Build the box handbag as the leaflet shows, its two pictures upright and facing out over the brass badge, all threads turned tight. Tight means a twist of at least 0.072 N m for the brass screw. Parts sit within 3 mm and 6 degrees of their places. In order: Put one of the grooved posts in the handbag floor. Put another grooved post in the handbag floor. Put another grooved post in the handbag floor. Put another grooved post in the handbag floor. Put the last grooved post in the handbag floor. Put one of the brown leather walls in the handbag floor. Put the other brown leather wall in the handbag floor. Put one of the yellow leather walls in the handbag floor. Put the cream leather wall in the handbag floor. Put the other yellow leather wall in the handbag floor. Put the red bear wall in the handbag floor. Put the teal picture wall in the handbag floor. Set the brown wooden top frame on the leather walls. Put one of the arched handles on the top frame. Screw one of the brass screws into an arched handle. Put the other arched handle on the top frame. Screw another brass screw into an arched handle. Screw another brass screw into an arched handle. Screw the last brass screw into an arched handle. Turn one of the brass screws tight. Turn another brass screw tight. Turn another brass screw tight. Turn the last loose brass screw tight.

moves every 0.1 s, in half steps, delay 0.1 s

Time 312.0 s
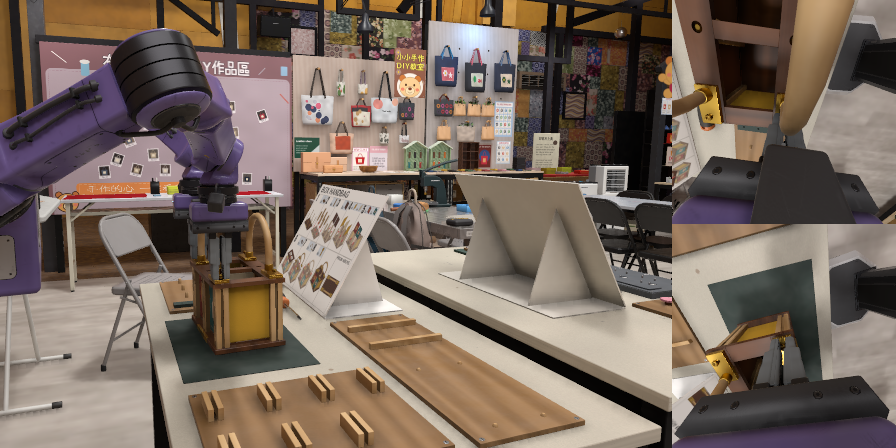C508 R455558492500600500401500486008e456479412 L435558537499600500401499486008e373474587

R498500500500560500500 L500500502498560499500
R498500500500470500510e507512496 L500500502500468500507e499490494
R498500500500396500507 L500500502500394500500
R500500500500362500500e525552486 L500500502502360501500
R502500500500350500500 L501500498500350502500
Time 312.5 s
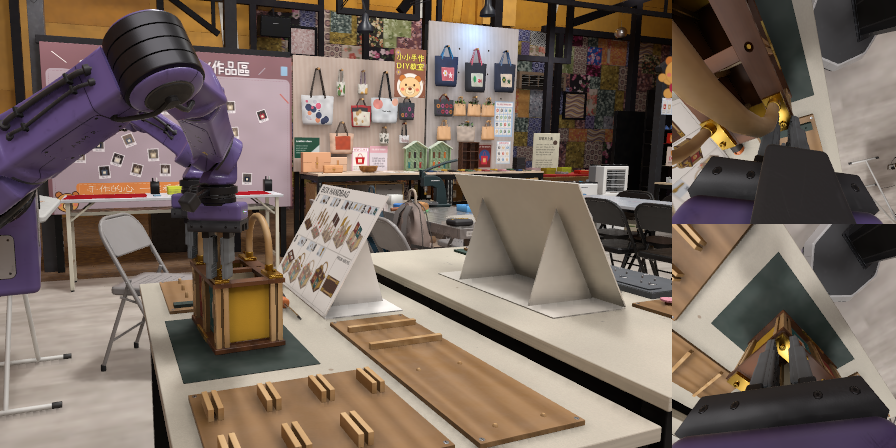C508 R455558492500600500400500496015e456480412 L435558538499600499400499496015e372474586

R500500498500348500500e521554487 L500500500500348502500e496442450
R500500500500348500500 L500498500500346502500
R500500500500362500500 L500498502500362502500e494450448
R500500500500440500500 L500500502500440500500
R500500500500530500492e496494501 L500500500500530500492e500516516
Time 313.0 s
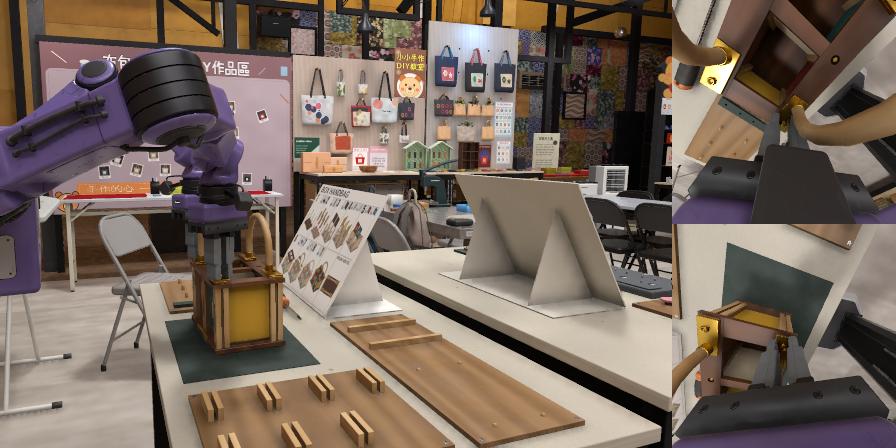C508 R455558492500600500450500413015e460488410 L435558537499600499450499413015e372463576

R500500500500606500500 L500500500500606498500
R499500502500640500500e485460508 L498500500500640498500
R499500502500650500500 L499500502500650498500
R498500500500652500500e480452513 L500500502500652498500e506562550
R498500500500652500497 L500500502500652498497
